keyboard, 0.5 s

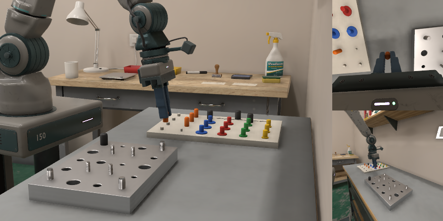R -3 226 1000, 17 98 -5, -31 0 -95, 12. Camera 315, 0 22 98, 100 0 0

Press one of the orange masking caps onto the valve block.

> a48 f1 s110 x12
